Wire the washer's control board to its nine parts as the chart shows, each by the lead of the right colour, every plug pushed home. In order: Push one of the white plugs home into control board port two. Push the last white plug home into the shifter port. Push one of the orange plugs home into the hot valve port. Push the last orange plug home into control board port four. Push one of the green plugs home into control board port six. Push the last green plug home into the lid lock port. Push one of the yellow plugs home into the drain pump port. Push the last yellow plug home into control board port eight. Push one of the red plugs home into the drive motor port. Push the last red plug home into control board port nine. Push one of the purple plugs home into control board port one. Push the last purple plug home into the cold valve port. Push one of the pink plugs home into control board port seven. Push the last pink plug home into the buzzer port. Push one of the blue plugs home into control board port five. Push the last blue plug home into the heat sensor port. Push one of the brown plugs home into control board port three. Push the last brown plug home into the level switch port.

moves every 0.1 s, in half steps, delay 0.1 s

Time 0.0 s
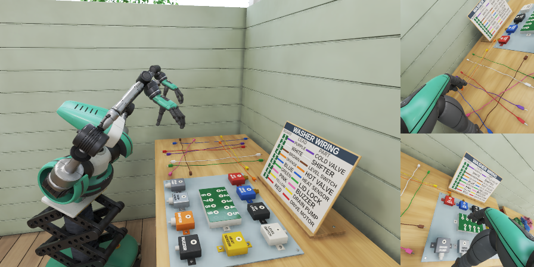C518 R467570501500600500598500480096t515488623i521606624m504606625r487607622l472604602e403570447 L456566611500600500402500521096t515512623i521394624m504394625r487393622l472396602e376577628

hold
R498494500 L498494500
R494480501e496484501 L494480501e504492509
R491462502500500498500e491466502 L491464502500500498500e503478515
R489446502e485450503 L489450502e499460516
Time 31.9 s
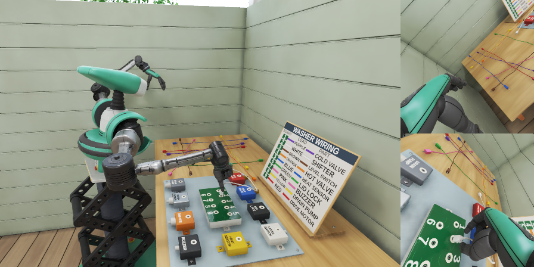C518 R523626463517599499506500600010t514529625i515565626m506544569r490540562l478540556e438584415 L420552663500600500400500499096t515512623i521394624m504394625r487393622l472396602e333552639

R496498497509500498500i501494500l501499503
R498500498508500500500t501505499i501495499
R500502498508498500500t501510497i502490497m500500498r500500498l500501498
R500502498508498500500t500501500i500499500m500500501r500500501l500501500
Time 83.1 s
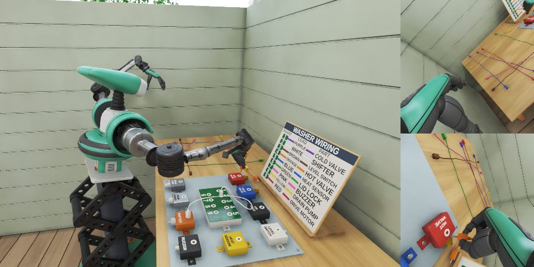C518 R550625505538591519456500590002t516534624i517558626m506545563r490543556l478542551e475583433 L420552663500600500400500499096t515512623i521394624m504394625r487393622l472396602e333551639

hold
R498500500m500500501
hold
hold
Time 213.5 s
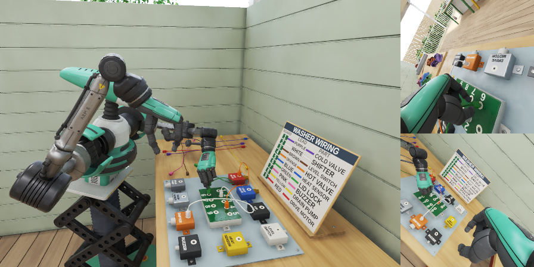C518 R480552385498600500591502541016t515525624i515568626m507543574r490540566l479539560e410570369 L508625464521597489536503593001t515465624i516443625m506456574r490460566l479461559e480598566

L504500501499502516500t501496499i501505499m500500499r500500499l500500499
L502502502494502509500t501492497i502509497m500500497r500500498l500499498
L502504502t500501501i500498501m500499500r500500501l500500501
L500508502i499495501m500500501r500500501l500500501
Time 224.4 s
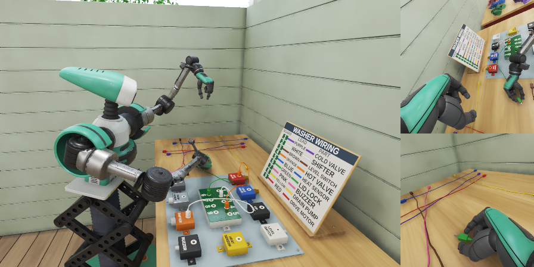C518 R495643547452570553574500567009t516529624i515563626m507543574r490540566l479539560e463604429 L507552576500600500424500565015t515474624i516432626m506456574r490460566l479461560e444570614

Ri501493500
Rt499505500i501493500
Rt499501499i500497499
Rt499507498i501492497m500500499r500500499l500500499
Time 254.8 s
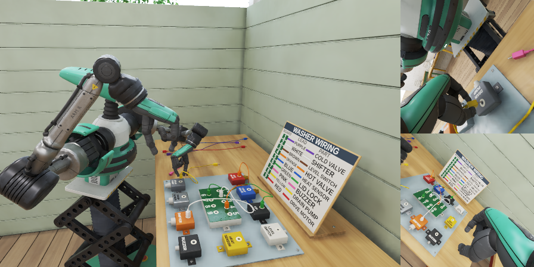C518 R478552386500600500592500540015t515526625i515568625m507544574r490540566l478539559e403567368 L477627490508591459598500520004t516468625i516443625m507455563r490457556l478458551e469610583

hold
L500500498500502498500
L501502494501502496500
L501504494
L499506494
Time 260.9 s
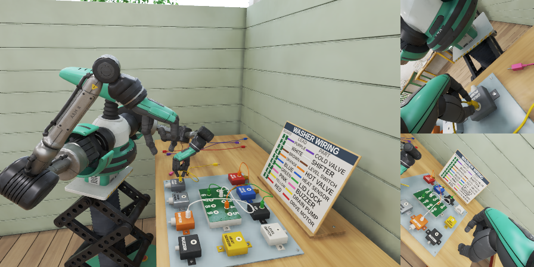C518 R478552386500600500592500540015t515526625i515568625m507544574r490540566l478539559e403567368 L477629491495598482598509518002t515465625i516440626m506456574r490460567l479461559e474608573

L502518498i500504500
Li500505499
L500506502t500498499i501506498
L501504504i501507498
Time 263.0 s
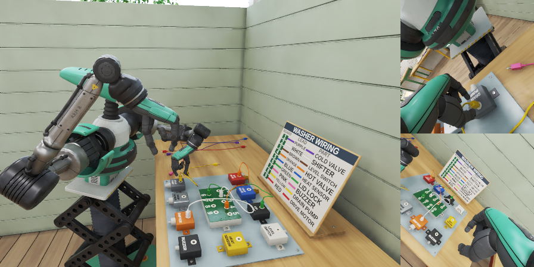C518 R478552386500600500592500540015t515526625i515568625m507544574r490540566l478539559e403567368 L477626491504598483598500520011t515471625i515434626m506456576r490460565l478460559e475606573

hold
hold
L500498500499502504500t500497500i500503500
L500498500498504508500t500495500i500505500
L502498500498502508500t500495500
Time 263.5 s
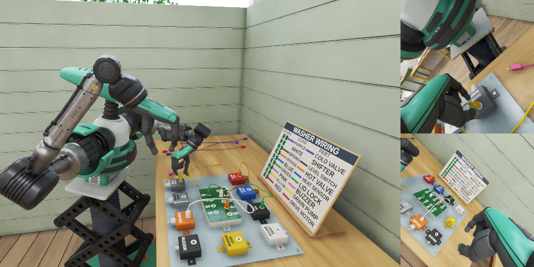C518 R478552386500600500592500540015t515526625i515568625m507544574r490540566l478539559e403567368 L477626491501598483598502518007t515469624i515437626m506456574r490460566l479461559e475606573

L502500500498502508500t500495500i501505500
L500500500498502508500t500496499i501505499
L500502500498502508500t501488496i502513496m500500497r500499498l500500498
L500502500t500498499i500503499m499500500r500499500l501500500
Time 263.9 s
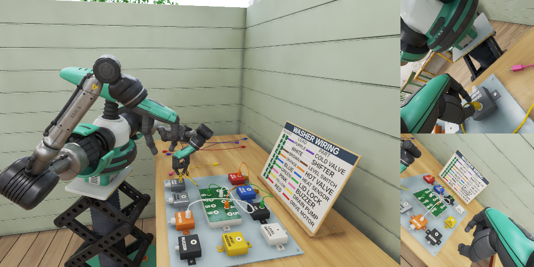C518 R478552386500600500592500540015t515526625i515568625m507544574r490540566l478539559e403567368 L477626491495598482598508517000t515462623i516445625m506456574r490460566l478461559e475607572

L500504500500500502500t501494498i501506498m500500498r500499498l500500499
L500508500t500497499i500503499m500500498r500500498l500499498
L500512500m500500497r500500497l500500498
L502518500m500500497r500500497l501499498
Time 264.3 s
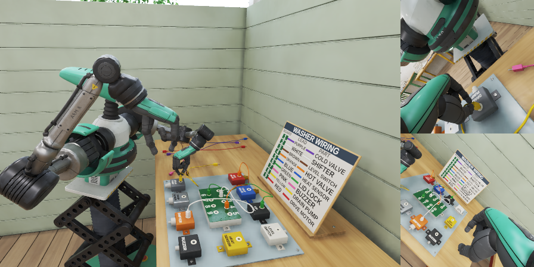C518 R478552386500600500592500540015t515526625i515568625m507544574r490540566l478539559e403567368 L477626491494598481598509517000t515461623i516446624m506456571r490460563l478460557e475607572

L502524500l500500498
L502526500t501496499i501505498m500500497r499499498l500499498
L502532500t501494499i501506498m500500497r499499498l500499498
L504528499
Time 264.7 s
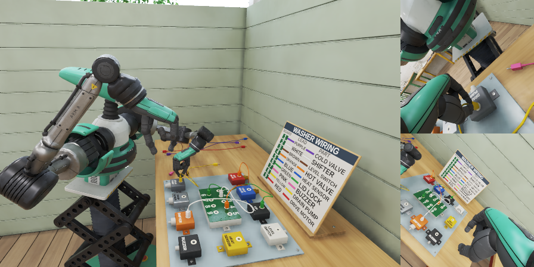C518 R478552386500600500592500540015t515526625i515568625m507544574r490540566l478539559e403567368 L477629491494598481598509517000t515460623i516446624m506456568r490459561l478460555e474608573

L506526499t501493498i501508497m500500497r500499498l500499498
L505526497t502492497i502510496r500499498
L503526495
L501526496t502491497i502511496m500499498r500499498l500500498
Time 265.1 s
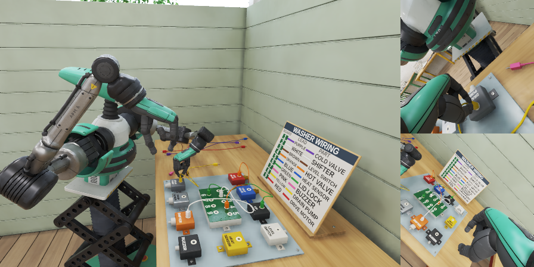C518 R478552386500600500592500540015t515526625i515568625m507544574r490540566l478539559e403567368 L477629491494598481598509517000t515460622i517445624m506456565r490458558l478459553e474608573

R504500499 L500526498t502489496i502513495m500499498r500499498
L502526500t502488496i502514495
L504526503t502487495i502515494
L504526501r500500499
L505526497t502488496i502514495m500500499
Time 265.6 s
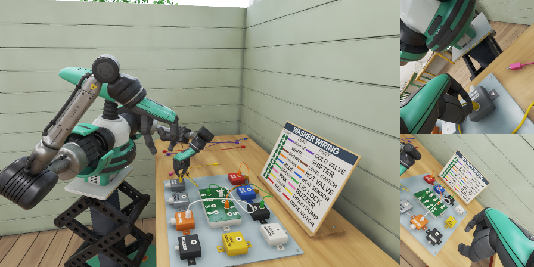C518 R478552386500600500592500540015t515526625i515568625m507544574r490540566l478539559e403567368 L477629491494598480598509517000t514459622i516446624m506455563r490457557l478459551e474609573

Lt502489496i502513495
Lt502490497
Lt502491497i502511496
Lt502492497
Lt502493498i502510497
L502520498503500496500t501495498i501508497m500500501
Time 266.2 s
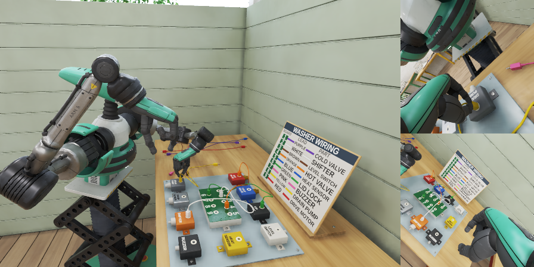C518 R478552386500600500592500540015t515526625i515568625m507544574r490540566l478539559e403567368 L477629491494598480598509517000t515459622i516446624m506455563r490457556l478459551e474609573

L502510498504500493500t501503500i500499499m500500502r500501504l501500501
L500500500504500489500t501512502i499490501m500501506r500502508l501502506
L500488502503498486500t500515502i499487501m500501506r500501506l501502505
L497482504502498488500t500514502i499486502m500501505r500501503e504482509
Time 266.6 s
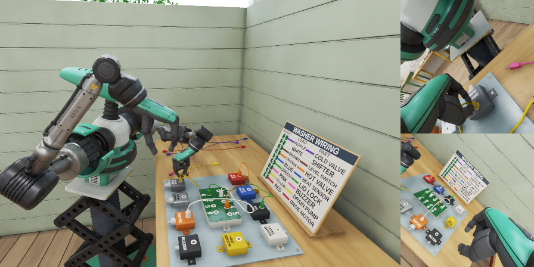C518 R478552386500600500592500540015t515526625i515568625m507544574r490540566l478539559e403567368 L477628491501598483598502517006t516468624i516438625m506456568r490459562l479460556e475607573

Lt499507501i499493501r500500502l500500502
Lt500502500m500500502r500500502
Li500501500m500500502r500500502l500500502
Lm500500502r500500502l500500502
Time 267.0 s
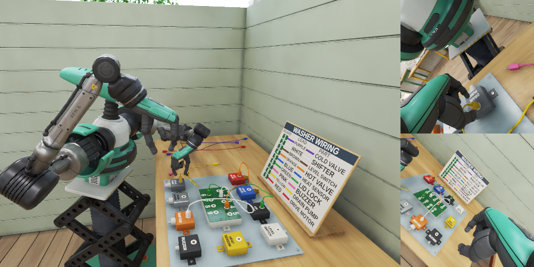C518 R478552386500600500592500540015t515526625i515568625m507544574r490540566l478539559e403567368 L477626492503599483598500518016t515474624i515431626m507456571r490459564l478461558e475606574

Lm500500502
Lm500500502r500501501
R500504508502504500500 L500492500m500500502
R502514521504510503500 L500482502
R504530542505520503500 L503462507e507474504
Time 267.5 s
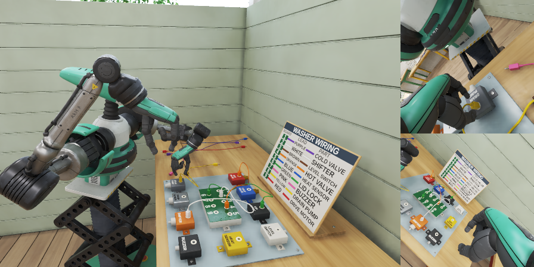C518 R478553387500600501593500538015t515526625i515568625m507544574r490540566l478539559e402567368 L477625492503599483598500518015t515474624i515432626m507456573r490460566l478461559e475605574

R507546565509532504500 L506442509500496500500e512454511
R509558586512542502500 L518426510500486502500e513446509
R510566598514548503500 L535420507502474502500e512452502
R512570602516550501500 L556416503505462503500e513454497
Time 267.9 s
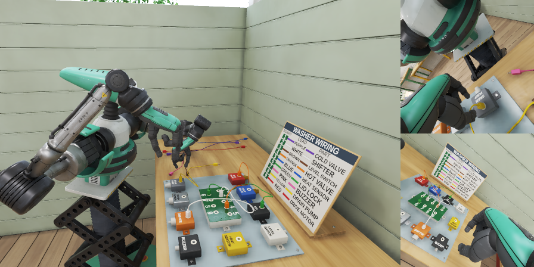C518 R480563401498600507599500515015t515526625i515568625m507544574r490540566l478539559e398570367 L480613493504599484597500524015t515474624i515432626m507456574r490460566l478461559e478596575

R516572603518550500500 L572418498508450502500e514452493
R525568595521550496500 L580418500507444504500e512450492
R538562585526548495500 L579418504505442503500e507448495
R550558576528548492500 L572422519505442503500
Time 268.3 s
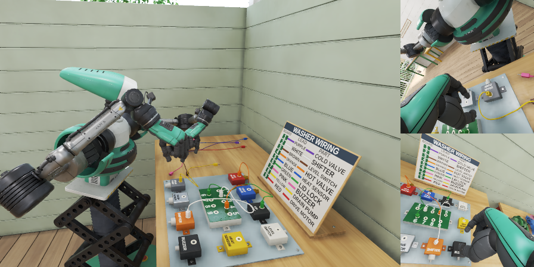C518 R484577421504598519598500480015t515526625i515568625m507544574r490540566l478539559e402571367 L494597494506599490583501555015t515474624i515432626m507456574r490460566l478461559e480586574

R562554566531546488500 L562426537504442503500
R569552561531546486500e553496509 L553432560504440503500
R573552560532544484500e561496511 L543434580502440502500
R573552562531544480500e568498518 L536436591502442502500
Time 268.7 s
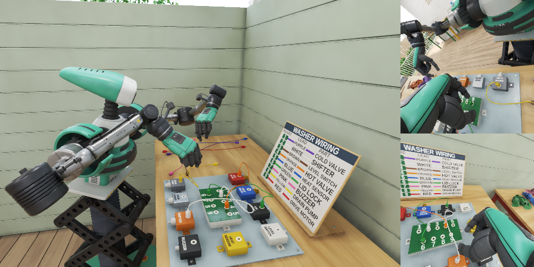C518 R497588435520591536587501450015t515526625i515568625m507544574r490540566l478539559e412570369 L506582502506600496554500584015t515474624i515432626m507456574r490460566l478461559e477578581

R571554562527546477500 L534438595502442502500
R570548559525544477500 L534434595502442502500
R564548556521542476500 L530438594502442502500
R552540545517534479500 L521446596501442504500e461476549
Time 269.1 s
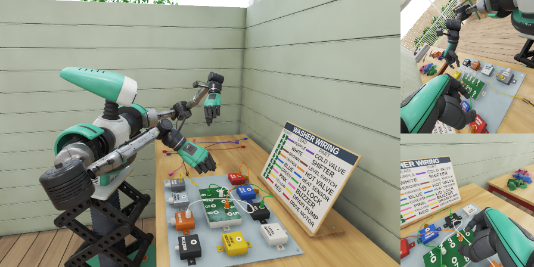C518 R512598448544579542568501427015t515526625i515568625m507544574r490540566l478539559e429572376 L513569522505600498516501599015t515474624i515432626m507456574r490460566l478461559e471573591

R538528534511526484500 L508454602501442504500e451476557
R523514519506516489500 L494460607500442502500e445486560
R509506508 L482468609500442502500e441496559
L475470611500442502500e435496558
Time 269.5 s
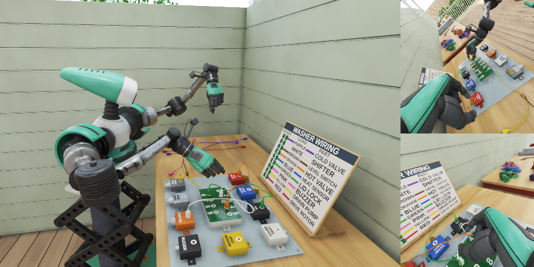C518 R519602454558571540556500417015t515526625i515568625m507544574r490540566l478539559e438573381 L515560542503600500475501597015t515474624i515432626m507456574r490460566l478461559e460570603

L475476613501442504500e436498552
L477474610500444502500e440498543
L479474602500448502500e446498534
L483480584500456502500
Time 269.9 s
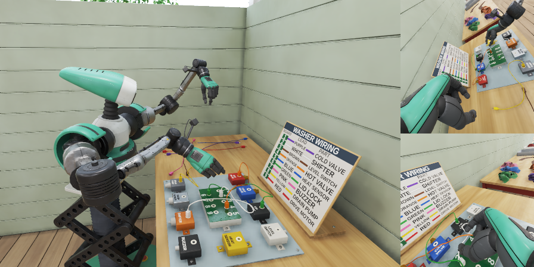C518 R519603454559571539556500417015t515526625i515568625m507544574r490540566l478539559e438574381 L510555565501600500439501579015t515474624i515432626m507456574r490460566l478461559e447570612

L486484560500468502500
L491492535500482502500
L497496514502492500500
L502500502502498500500
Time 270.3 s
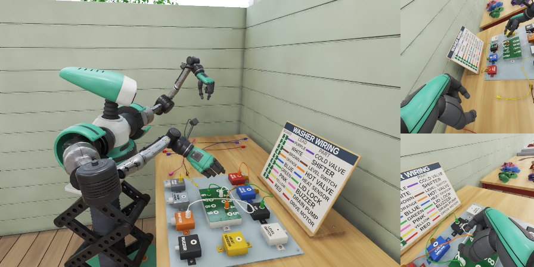C518 R519602454559571539556500417015t515526625i515568625m507544574r490540566l478539559e438573381 L507552576500600499424501566015t515474624i515432626m507456574r490460566l478461559e443570615

hold
hold
hold
B498505506
B494514517
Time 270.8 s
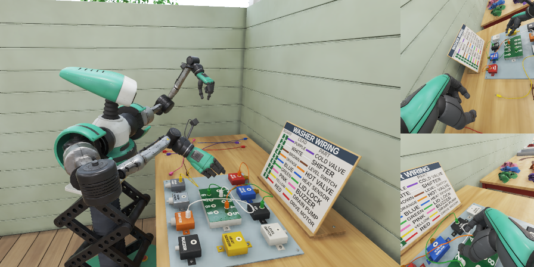C518 R519602454559571539556500417015t515526625i515568625m507544574r490540566l478539559e438573381 L507553576500600500424500565015t515474624i515432626m507456574r490460566l478461559e443570615

R499498506500500500500 B489524531
B485532541
R496496511 B482538550
B480543556
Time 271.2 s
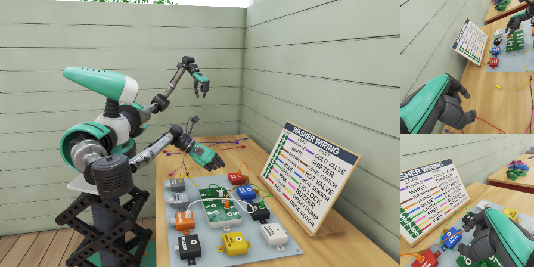C518 R519603477554571545563500423015t515526625i515568625m507544574r490540566l478539559e446573400 L497553597500600500419500558015t515474624i515432626m507456574r490460566l478461559e426570633

B479544559
B479544557
B480540553
B483535546
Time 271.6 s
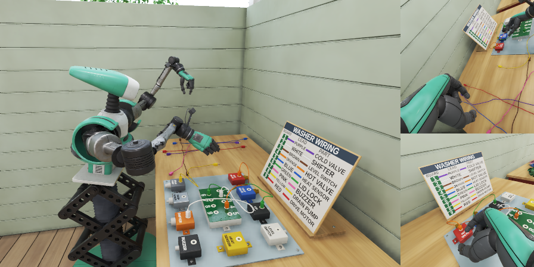C518 R515603517547571553575500434015t515526625i515568625m507544574r490540566l478539559e455574428 L473553632500600500410500544015t515474624i515432626m507456574r490460566l478461559e398570655

L499498496 B487527536
B492519524
hold
hold
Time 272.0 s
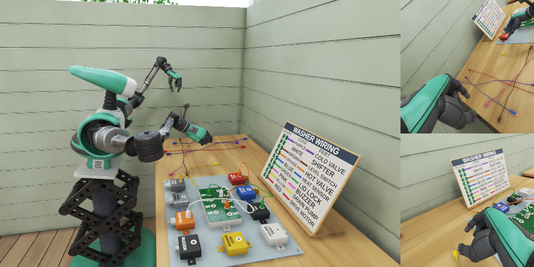C518 R508602539542571557581500441015t515526625i515568625m507544574r490540566l478539559e457574442 L456553650500600499407501536015t515474624i515432626m507456574r490460566l478461559e383570664

hold
hold
hold
hold
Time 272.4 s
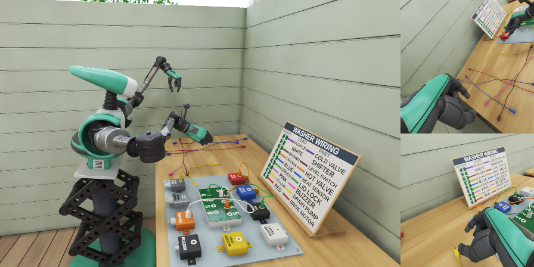C518 R509603538542571557581500441015t515526625i515568625m507544574r490540566l478539559e457574442 L457553649500600500407500536015t515474624i515432626m507456574r490460566l478461559e384570664

hold
hold
hold
hold
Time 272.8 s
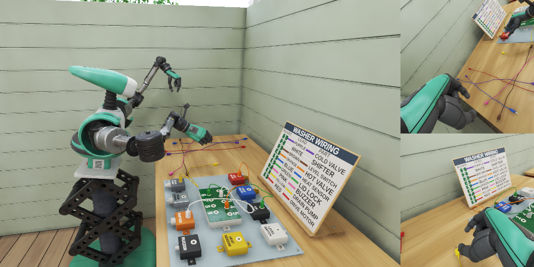C518 R509603538542571557581500441015t515526625i515568625m507544574r490540566l478539559e457574442 L457553649500600500407500536015t515474624i515432626m507456574r490460566l478461559e384570664

hold
R498514500
R500532498
R500562498
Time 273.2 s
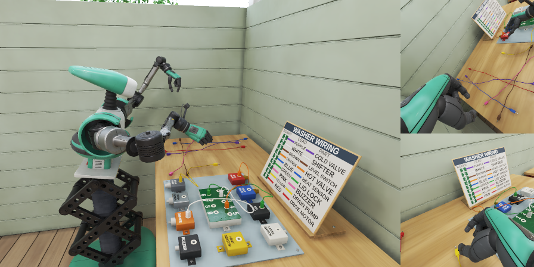C518 R509604538542571557581500441015t515526625i515568625m507544574r490540566l478539559e457575442 L457553649500600500407500536015t515474624i515432626m507456574r490460566l478461559e384570664

R500584498
R502598502e504536503
R505598507e507534514
R509586514e512532521
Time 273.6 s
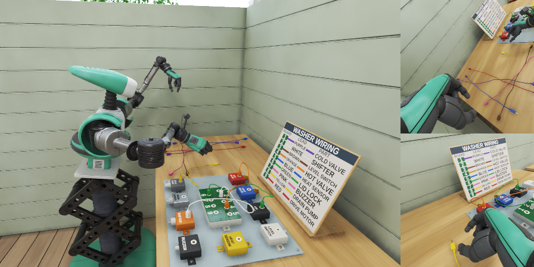C518 R509621538542571557581500441015t515526625i515568625m507544574r490540566l478539559e458582443 L457553649500600500407500536015t515474624i515432626m507456574r490460566l478461559e384570664

R513568517e513528525
R511546517
R508528512
R505512505
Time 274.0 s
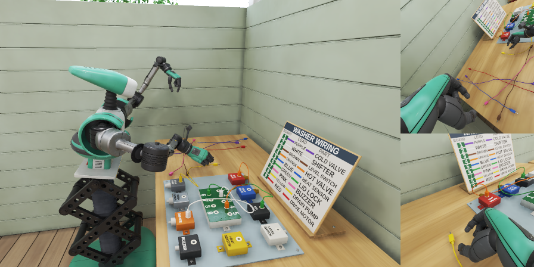C518 R512634542542571557581500441015t515526625i515568625m507544574r490540566l478539559e460587447 L457553649500600500407500536015t515474624i515432626m507456574r490460566l478461559e384570664

hold
R500498500
hold
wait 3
Re496522499
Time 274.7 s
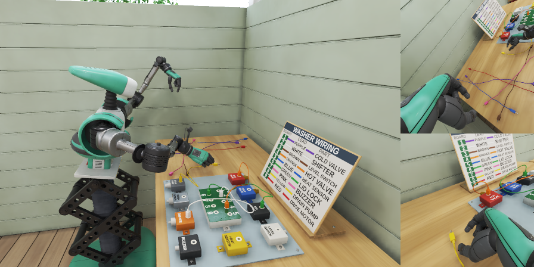C518 R512635542542571557581500441015t515526625i515568625m507544574r490540566l478539559e460587447 L457553649500600500407500536015t515474624i515432626m507456574r490460566l478461559e384570664

Re489546496
Re484560497
Re482562498
Re480564500
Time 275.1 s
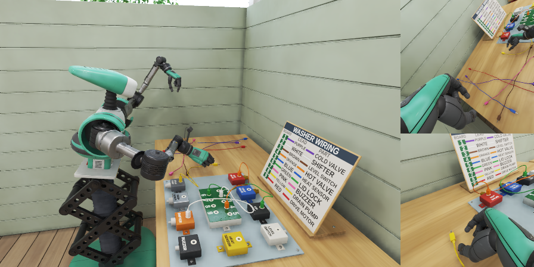C518 R512635542542571557581500441015t515526625i515568625m507544574r490540566l478539559e458597446 L457553649500600500407500536015t515474624i515432626m507456574r490460566l478461559e384570664

Re479562504
Re478560508
Re476562509
Re473562513
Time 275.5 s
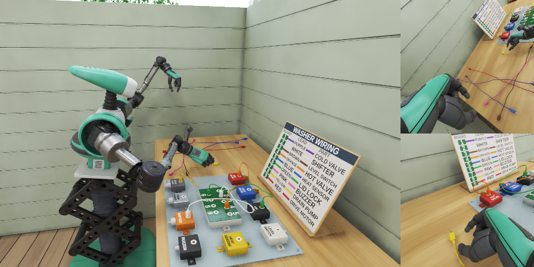C518 R512635542542571557581501441015t515526625i515568625m507544574r490540566l478539559e453609447 L457553649500600500407500536015t515474624i515432626m507456574r490460566l478461559e384570664

Re472560517
R500502502498506498500
R499504504498512498500
R502502509500520498500
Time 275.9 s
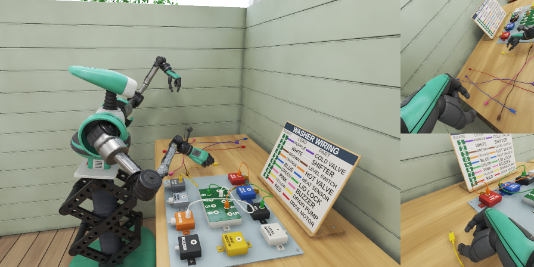C518 R512635542544571555578500438015t515526625i515568625m507544574r490540566l478539559e450618451 L457553649500600500407500536015t515474624i515432626m507456574r490460566l478461559e384570664

R504504511500526500500
R505504515500532500500
R507506518500536500500
R507506518500538500500
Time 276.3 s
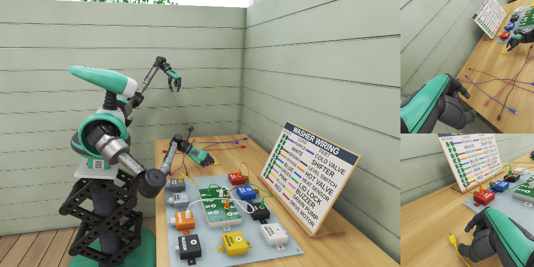C518 R514636545554571545564500423015t515526625i515568625m507544574r490540566l478539559e453622462 L457553649500600500407500536015t515474624i515432626m507456574r490460566l478461559e384570664

R505504517500540500500
R505504517500540500500
R507504518500538498500
R508504520500538498500e475536593
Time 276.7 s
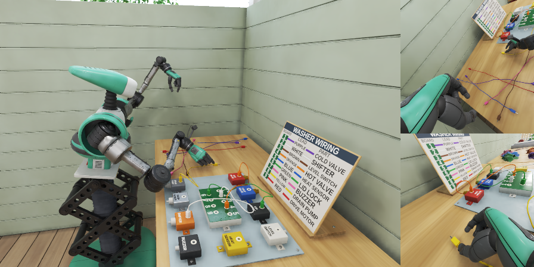C518 R515637548565571529541500409015t515526625i515568625m507544574r490540566l478539559e454624478 L457553649500600500407500536015t515474624i515432626m507456574r490460566l478461559e384570664

R508504520500538498500e439564616
R505510515500538502500e428558622
R505510513498536500500e441530608
R505498495498502498500
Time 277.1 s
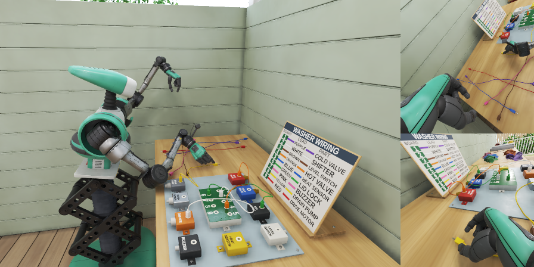C518 R516637550569570519527500404015t515526625i515568625m507544574r490540566l479539559e448631490 L456553650500600500407500536015t515474624i515432626m507456574r490460566l478461559e384570664

hold
R504498499500500500500
R502498500
hold
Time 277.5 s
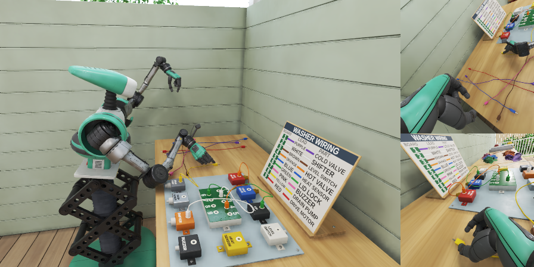C518 R517637549569570519526500403015t515526625i515568625m507544574r490540566l479539559e449631490 L457553649500600500407500536015t515474624i515432626m507456574r490460566l478461559e384570664

R502496500500498500500
R506488501500494502500
R513476505499488506500
R525462509498482512500
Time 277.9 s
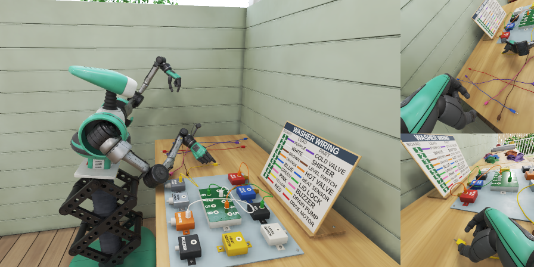C518 R518634550567571521530500405015t515526625i515568625m507544574r490540566l479539559e450630490 L457553649500600500407500536015t515474624i515432626m507456574r490460566l478461559e384570664

R532452515495476513500
R537444518493470515500
R541438519492468517500
R543434519492466517500
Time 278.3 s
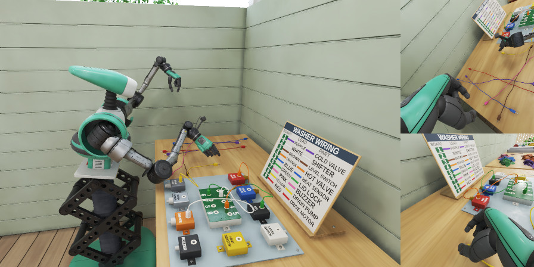C518 R525624553554579529548500412015t515526625i515568625m507544574r490540566l479539559e455623491 L457553649500600500407500536015t515474624i515432626m507456574r490460566l478461559e384570664

R543434521491466516500e535444509
R541436519489466514500
R541438519489468514500
R537444518489470512500
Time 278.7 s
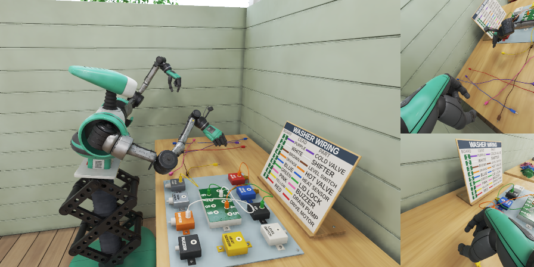C518 R533612558537586534567500426015t515526625i515568625m507544574r490540566l479539559e462611494 L457553649500600500407500536015t515474624i515432626m507456574r490460566l478461559e384570664

R531450517490474510500
R522464513493482507500
R515476507497490504500
hold
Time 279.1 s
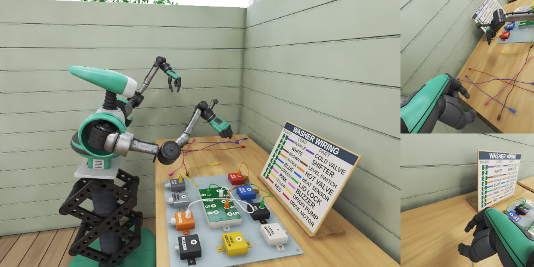C518 R538604561528590533576500435015t515526625i515568625m507544574r490540566l479539559e465603498 L457553649500600500407500536015t515474624i515432626m507456574r490460566l478461559e384570664

R502496500500498500500
hold
hold
hold
R491494486498492500500e505496475 L504500501498494502500
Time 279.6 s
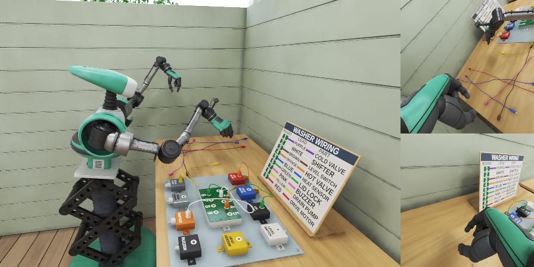C518 R538604561527590534577500436015t515526625i515568625m507544574r490540566l479539559e465603498 L457553649500600500407500536015t515474624i515432626m507456574r490460566l478461559e384570664

R479486471496484501500e511490445 L508502502495484503500
R464472446491470504500e514484411 L516504503491472502500
R449464428488458508500e508488400 L522508504487460503500
R438456412486450509500e497496395 L527510508483452503500
